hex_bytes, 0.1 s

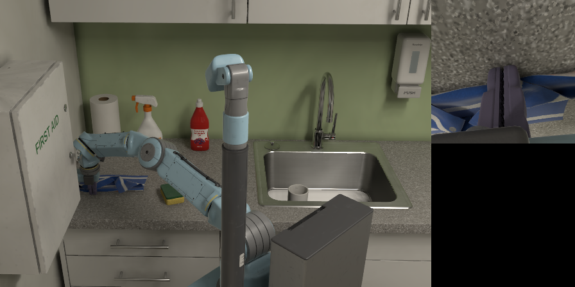R -439 1033 1658, 0 99 10, -100 0 -1, 1. Base. Camera 1957, 0 45 89, 100 0 0

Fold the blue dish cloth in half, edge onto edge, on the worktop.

7C880E79F7BC7DB840FFF800800800
